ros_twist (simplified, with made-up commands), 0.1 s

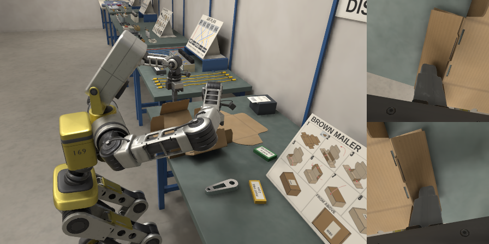R 447 -136 115, 0 -1 -100, 6 -100 1, 0. L 428 238 117, 0 0 -100, 6 -100 0, 0. Base. Camera -36 -1000 724, 34 81 -48, 93 -38 1

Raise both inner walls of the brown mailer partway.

right_twist: {linear: {x: -0.004, y: 0.160, z: 0.012}, angular: {x: 0.00, y: 0.00, z: 0.00}}
right_gripper: {position: 0.000}
left_twist: {linear: {x: 0.009, y: -0.149, z: 0.007}, angular: {x: 0.00, y: 0.00, z: 0.00}}
left_gripper: {position: 0.001}
cmd_vel: {linear: {x: 0.000, y: 0.000}, angular: {z: 0.00}}
